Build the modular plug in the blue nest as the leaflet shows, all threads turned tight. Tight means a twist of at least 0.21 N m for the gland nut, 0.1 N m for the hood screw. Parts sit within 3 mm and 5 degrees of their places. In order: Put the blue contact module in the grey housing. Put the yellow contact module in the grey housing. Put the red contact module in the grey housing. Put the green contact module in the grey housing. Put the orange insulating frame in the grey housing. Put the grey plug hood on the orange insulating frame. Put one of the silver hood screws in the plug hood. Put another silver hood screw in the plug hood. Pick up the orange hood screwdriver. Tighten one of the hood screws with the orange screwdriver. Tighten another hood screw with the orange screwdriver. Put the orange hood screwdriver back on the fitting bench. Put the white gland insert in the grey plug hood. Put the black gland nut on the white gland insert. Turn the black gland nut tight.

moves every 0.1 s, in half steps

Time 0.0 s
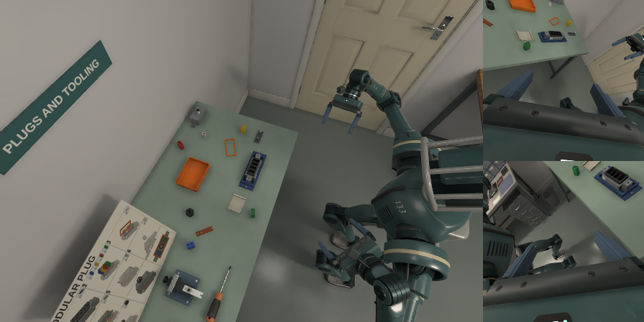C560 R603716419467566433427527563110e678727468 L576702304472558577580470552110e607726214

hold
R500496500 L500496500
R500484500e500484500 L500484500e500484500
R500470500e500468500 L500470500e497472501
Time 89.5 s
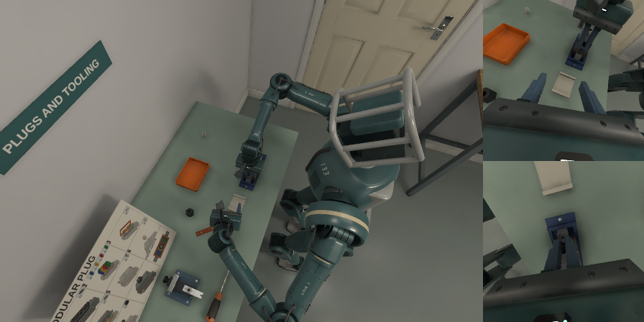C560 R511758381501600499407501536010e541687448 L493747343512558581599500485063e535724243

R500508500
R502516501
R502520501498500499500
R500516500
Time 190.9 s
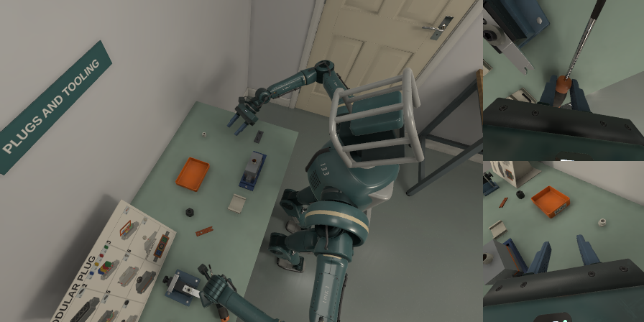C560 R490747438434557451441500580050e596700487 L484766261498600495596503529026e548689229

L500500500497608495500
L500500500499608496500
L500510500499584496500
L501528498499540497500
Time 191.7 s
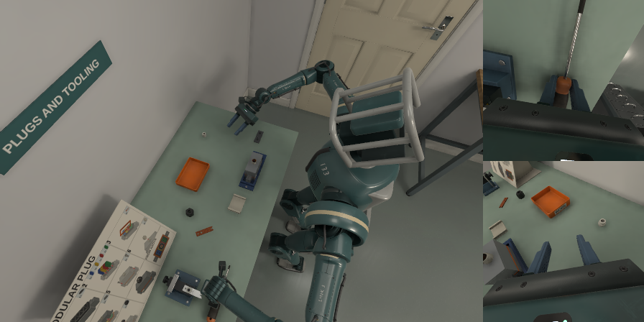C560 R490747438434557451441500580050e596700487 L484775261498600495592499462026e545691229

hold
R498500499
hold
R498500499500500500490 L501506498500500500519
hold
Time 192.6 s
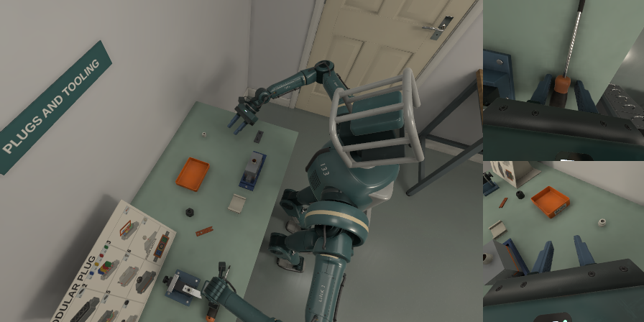C560 R490747438434557451441500580040e596701487 L484776261499600495593500462045e545691229

R491500501500504500500 L500482500
R474498508500510500500 L500452500
R451506515500516500500 L495434515507498498500
R427524524500526500500 L486432544516496495500
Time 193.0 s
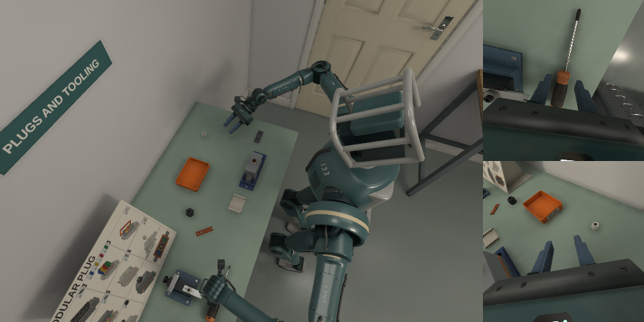C560 R482748440430557457448500586040e592700486 L483766263499600498593500463045e547689229

R413540526500532500500 L475448570525496494500
R408542529500532500500 L469468587532494492500
R410540529500532500500 L467478592537492491500
R410540529500532500500 L467482594537492489500e453526520
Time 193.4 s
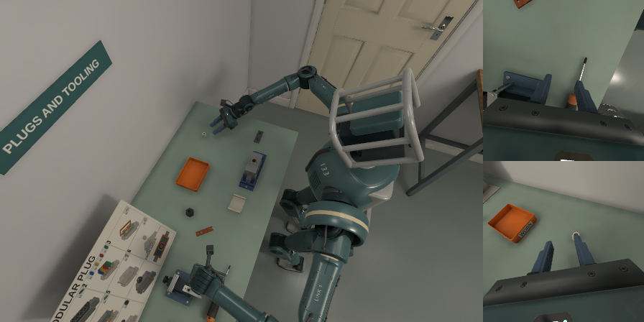C560 R463757446422558475470501595040e577703480 L477759282505597522595502468045e540695232

R427540524500528500500 L467482594537492491500
R455538517500518500500 L465480594537492491500
R480530510499510502500 L467482592537492491500
R492514504 L465480592537492491500
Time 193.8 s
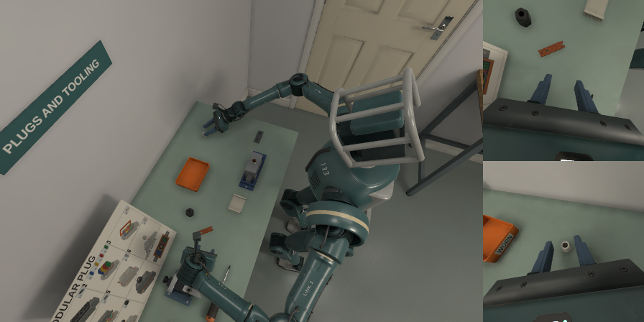C560 R455765449420557484481502598040e568709474 L470755302510587548597503475045e531700237

L465480592537492491500
L465478592537492491500
L466478590537492491500
L466478590537492491500
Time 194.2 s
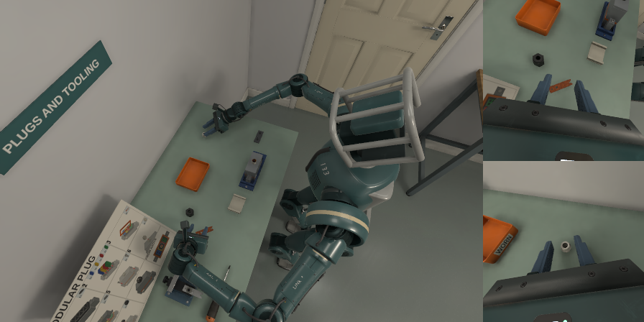C560 R455764449420557484481502598040e568709474 L463751319512572568598501480045e522707245

L469480580532494492500
L475484563525494496500
L485490539516496497500
R500500500 L494496517
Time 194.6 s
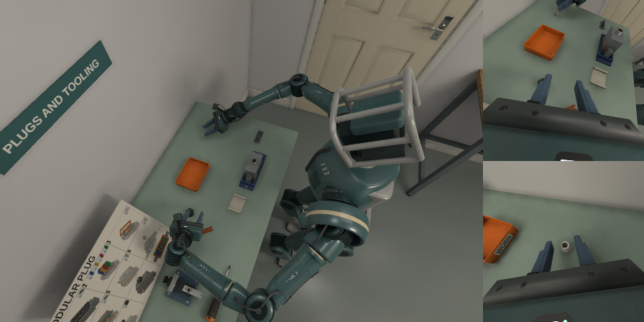C560 R455765449420557484481502598040e568709474 L458748334513557581599500485045e517712252

hold
hold
hold
R494510498
R488520498
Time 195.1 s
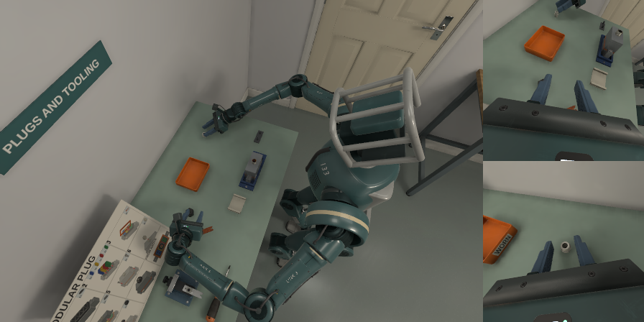C560 R454766449420557484481502598040e568710474 L458747334513557581599500485045e517712252

R486524498
R488518498502498501500e483500488
R494512498e492498493
Re494496498
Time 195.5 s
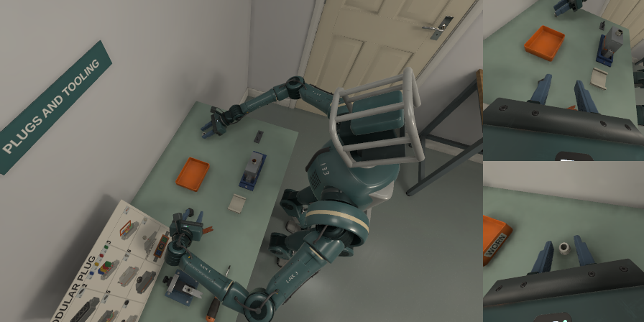C560 R452769448420557483480501598040e564711471 L458747334513557581599500485045e517712252

hold
hold
R500500500500502500460
hold
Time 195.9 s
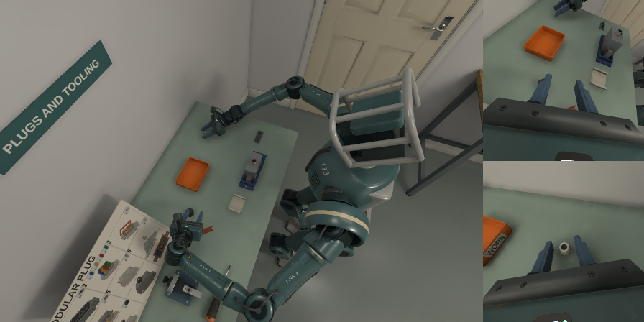C560 R452769448419557484481501598036e564710471 L458747334513557581599500485045e517713252

R500500500
hold
hold
hold
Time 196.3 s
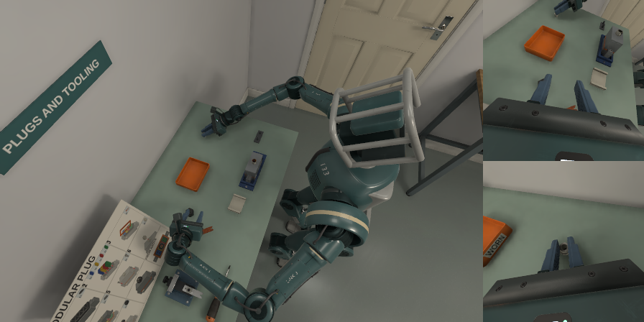C560 R452769448420557484481501598017e564711471 L458747334513557581599500485045e517713252

R502496501500498500500
R510478495500494500500
R522458484500490500500
R547458467501480498500
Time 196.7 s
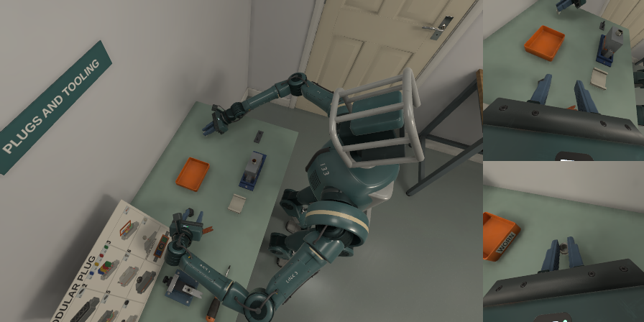C560 R455763446420557480476501597017e566708474 L458747334513557581599500485045e517713252

R570466454500470500500
R581472447498466499500
R584470443498464499500
R585470442500462500500
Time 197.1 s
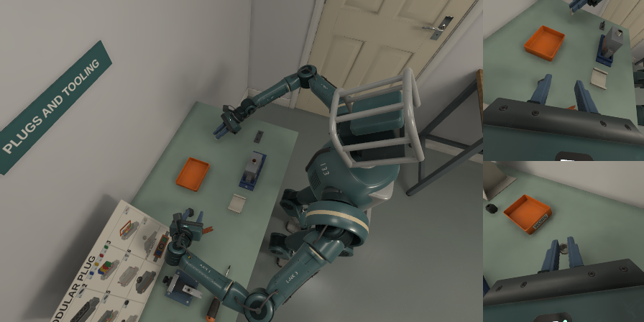C560 R470758436427557463455501589017e577702480 L458747334513557581599500485045e517713252

R585470442500462500500
R584470443500464500500
R584470443500464500500
R584470443498462499500
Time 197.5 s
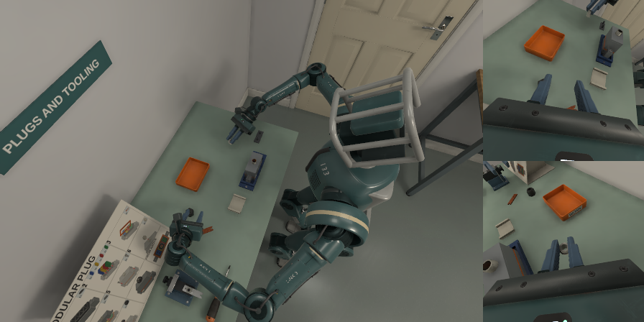C560 R490750423441557443431500572017e587702484 L458747334513557581599500485045e517713252

R585470446498462499500
R585470446500462500500
R585470446500464500500
R585470448500464500500
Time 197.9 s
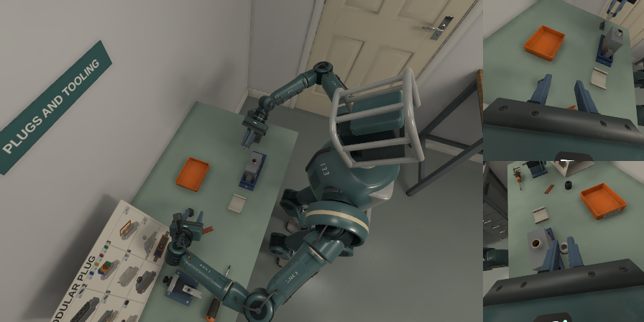C560 R508743411458557429414499551017e595702486 L458747334513557581599500485045e517713252

R580474450500466500500
R558492464498474499500
R534512480498484499500e502498501
R513514492e498498499
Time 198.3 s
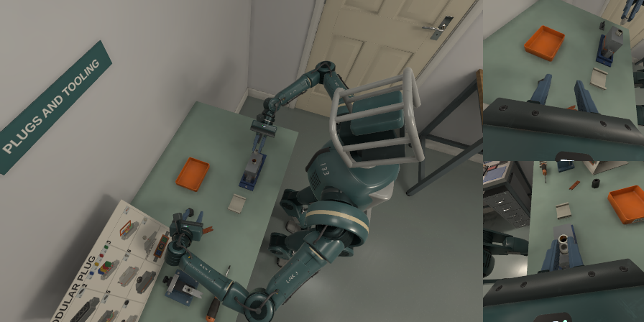C560 R519743404470557423407499536017e598701487 L458747334513557581599500485045e517712252

hold
hold
hold
R492500479
R487500458
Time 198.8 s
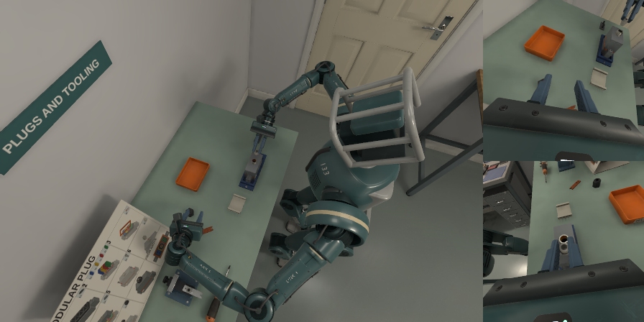C560 R518743403470557423407499536017e596702486 L458747334513557581599500485045e517712252

R487504458 L498500499
R490510472501500498500
R496514486
R497512497500500500500
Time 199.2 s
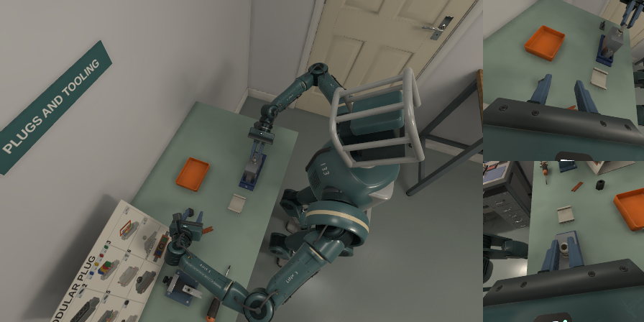C560 R516745396471557423407500536017e590703485 L458747334513557581599500485045e517712253

R500512500
R500514500
hold
hold
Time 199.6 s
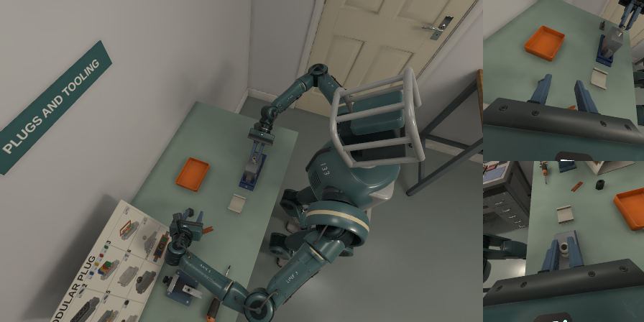C560 R516746396470556423407500536017e590704485 L458747334513557581599500485045e517712253

R500518500505500497500
R499526497
R499532496508500496500
R499534496508500496500
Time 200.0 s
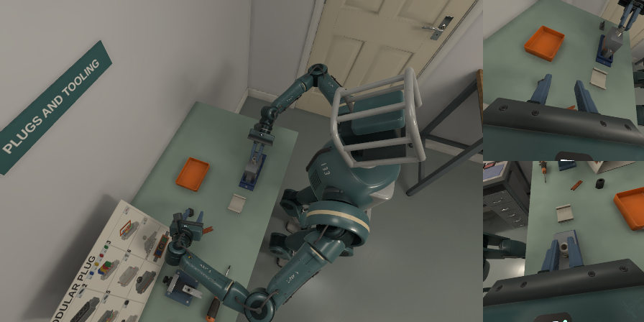C560 R516747396470558424407499536017e589704485 L458747334513557581599500485045e517712253

R499534496
R499528497
R500518500499500496500
R501506503497500497500
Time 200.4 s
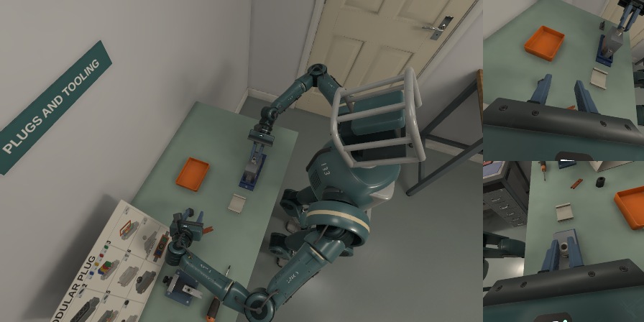C560 R516747395470558424407499536017e589704485 L458747334513557581599500485045e517712253

R501504503496500499500
R501504503
hold
hold
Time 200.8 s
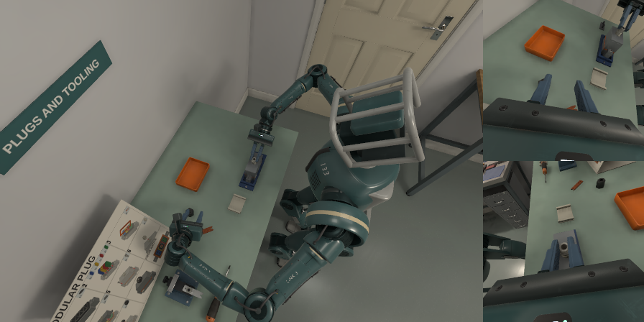C560 R516747396470557423407500536017e589704485 L458747334513557581599500485045e517712253

R500512500505500497500
R499522497508500496500
R499530497508500496500
R497536495510500495500
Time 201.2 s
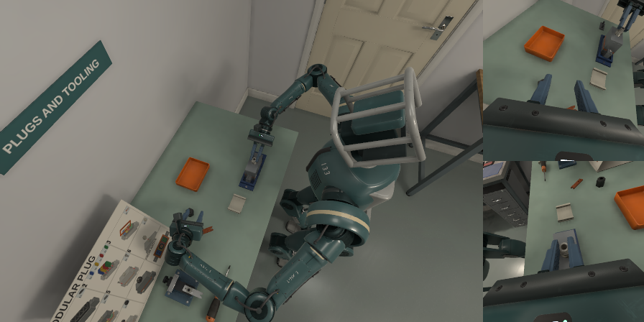C560 R516747395470558424407499536017e588704484 L458747334512557581599500485045e517712253

R497538495
R499536496
R499528497501500496500
R500518500497500497500
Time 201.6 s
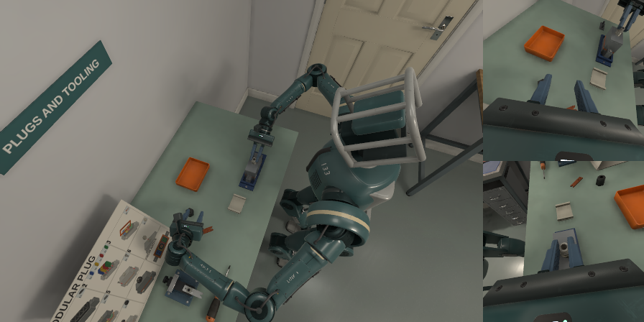C560 R516747395470559425407498536017e588704484 L458747334512557581599500485045e517712253

R501510503496500499500
R501504503496500499500
R501502503
hold
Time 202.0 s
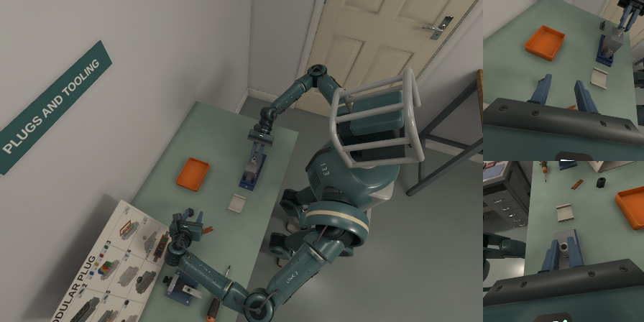C560 R516747395471557423407499536017e589705485 L458747334513557581599500485045e517712252

hold
R501502503500500500519
hold
hold
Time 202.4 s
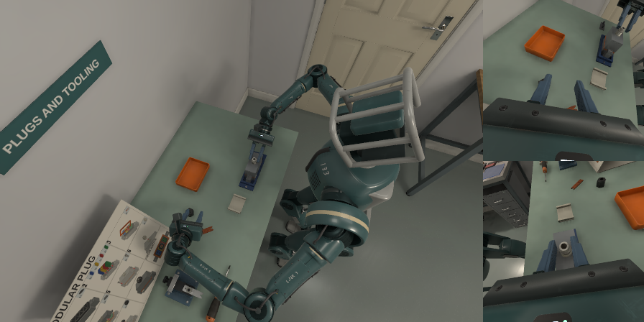C560 R516748396470557423407499536027e589705485 L458747334513557581599500485045e517712253

hold
hold
hold
R500500500505500497500
R500500500513500494500
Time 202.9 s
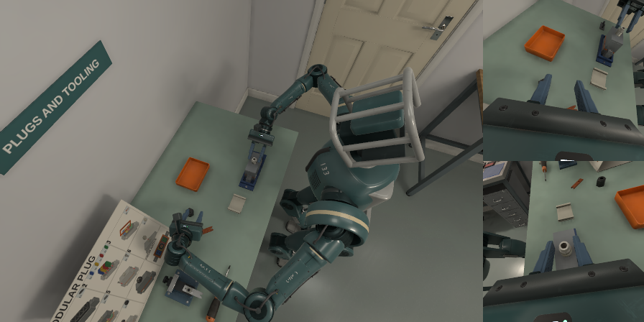C560 R516748396471558424407500536036e589704485 L458747334513557581599500485045e517712253

R500500500522500490500e470466496
R500500500529500489500
R500500500533500488500
R501500503533500488500
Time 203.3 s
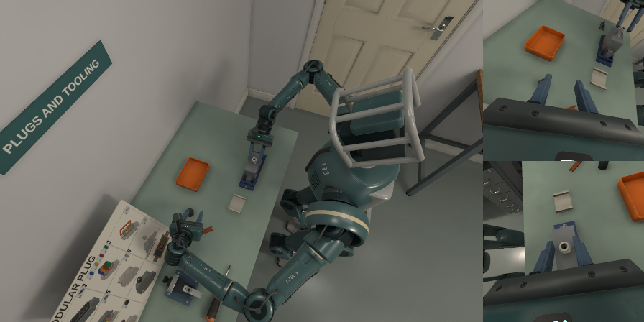C560 R516748396477574437406500535036e581697483 L458747334513557581599500485045e517712253

R501500503533500488500
R499500502533500488500
R499502504535500489500
R501502504536500487500
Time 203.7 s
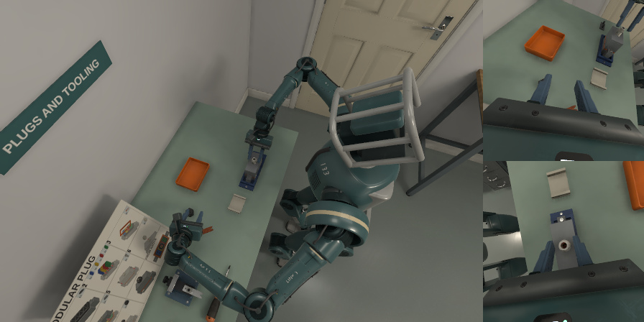C560 R516748396484589458406500535036e570690478 L458747334513557581599500485045e517712253

R501502503534500486500
R501504503533500488500
R503506505533500488500
R501504504533500488500e452468455
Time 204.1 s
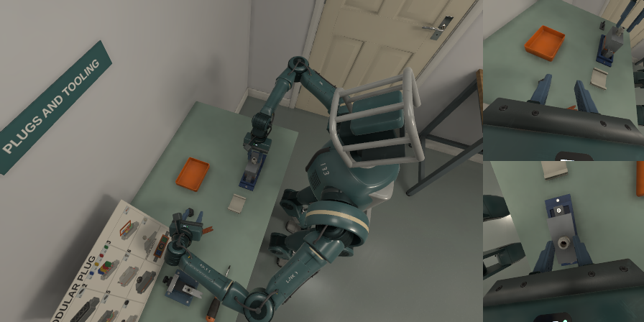C560 R517748396494598481406501535036e559684470 L458747334513557581599500485045e517712253

R501502503529500489500
R499502502523500493500
R501502503515500494500
hold
